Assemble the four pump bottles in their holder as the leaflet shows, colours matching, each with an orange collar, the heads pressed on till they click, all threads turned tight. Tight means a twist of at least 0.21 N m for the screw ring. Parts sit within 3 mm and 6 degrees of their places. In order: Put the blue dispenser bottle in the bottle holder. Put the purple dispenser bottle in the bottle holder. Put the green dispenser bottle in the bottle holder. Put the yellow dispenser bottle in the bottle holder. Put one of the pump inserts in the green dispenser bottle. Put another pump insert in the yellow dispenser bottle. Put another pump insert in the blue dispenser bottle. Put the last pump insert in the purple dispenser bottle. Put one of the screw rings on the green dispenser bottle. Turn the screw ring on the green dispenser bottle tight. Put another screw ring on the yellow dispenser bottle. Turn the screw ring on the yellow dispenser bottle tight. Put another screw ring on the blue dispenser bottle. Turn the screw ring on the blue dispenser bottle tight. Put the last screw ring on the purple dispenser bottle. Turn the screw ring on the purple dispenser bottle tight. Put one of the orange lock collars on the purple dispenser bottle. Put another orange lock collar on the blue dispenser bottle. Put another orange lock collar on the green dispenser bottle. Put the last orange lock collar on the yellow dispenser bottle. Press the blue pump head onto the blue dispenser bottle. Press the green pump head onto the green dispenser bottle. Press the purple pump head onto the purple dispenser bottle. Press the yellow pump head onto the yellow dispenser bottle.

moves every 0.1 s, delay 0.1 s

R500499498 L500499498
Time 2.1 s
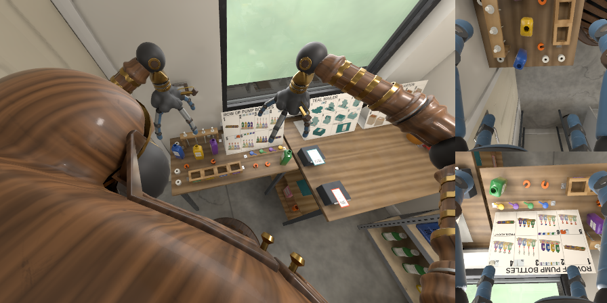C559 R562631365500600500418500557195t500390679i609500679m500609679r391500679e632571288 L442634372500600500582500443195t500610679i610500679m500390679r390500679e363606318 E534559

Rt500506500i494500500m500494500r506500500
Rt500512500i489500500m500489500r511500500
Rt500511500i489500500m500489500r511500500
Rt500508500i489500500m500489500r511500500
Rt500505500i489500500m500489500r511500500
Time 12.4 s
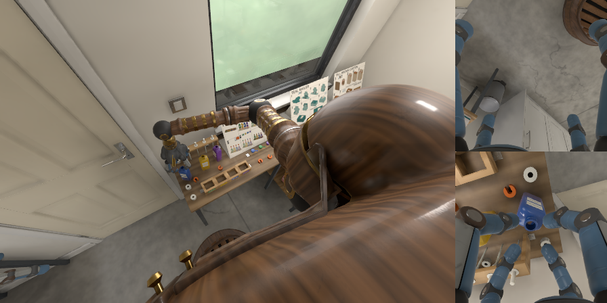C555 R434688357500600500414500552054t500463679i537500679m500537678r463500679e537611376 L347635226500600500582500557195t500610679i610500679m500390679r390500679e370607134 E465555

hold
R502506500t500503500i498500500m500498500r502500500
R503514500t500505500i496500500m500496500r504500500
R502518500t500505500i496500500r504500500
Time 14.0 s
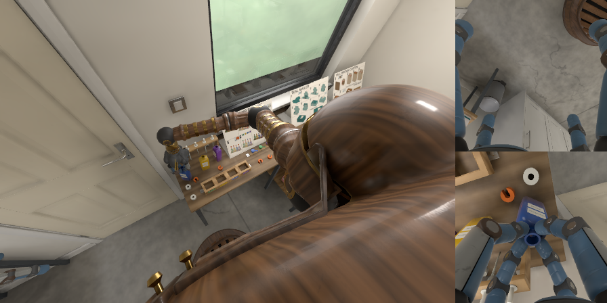C555 R435698357500600500414500552021t500482679i521500679m500523679r480500679e537616374 L347635226500600500582500557195t500610679i610500679m500390679r390500679e370607134 E465555

Rt500505497i493500496m500492496r507500496
Rt500509495i489500493m500488494r511500493
Ri488500494m500488494r512500493
R502498499m500488494
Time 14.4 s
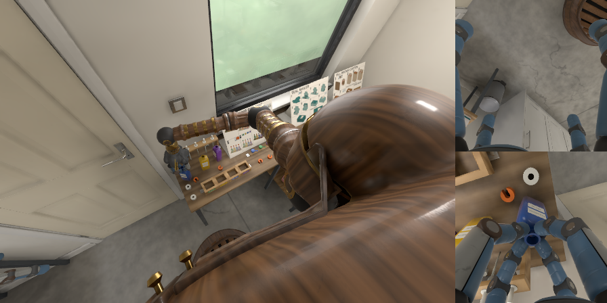C555 R435698357500600500414500552019t500483679i520500679m500522679r481500679e537616374 L347635226500600500582500557195t500610679i610500679m500390679r390500679e370607134 E465555

R504488500e500492504
R509477501500499500500
R522470502500496500500
R536468501500494500500
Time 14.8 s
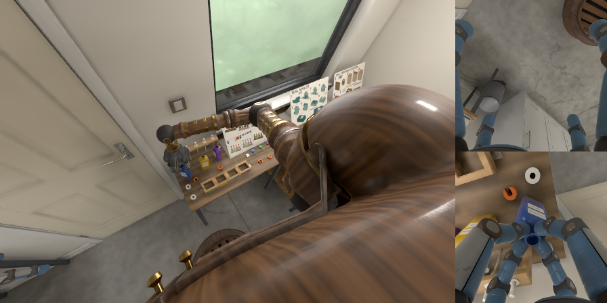C555 R436693357500600500414500551018t500484678i519500679m500522679r482500678e539613375 L347635226500600500582500557195t500610679i610500679m500390679r390500679e370607134 E465555

R548472503500491500500e543482507
R555479503499487500500e549481504
R558485504499483499500e553481500
R558489504500480499500e553480497
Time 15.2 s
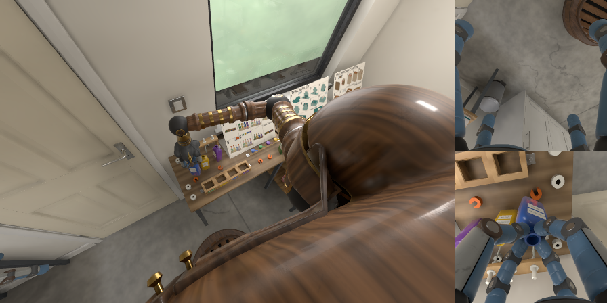C555 R452683358499600501409499541018t500484678i519500679m500522679r482500678e558606378 L348635226500600500582500557195t500610679i610500679m500390679r390500679e370607134 E465555

R558493504500479499500e554479494
R559496504499479499500e555480489
R560499503499481499500e556479485
R560503503499484499500e554480481
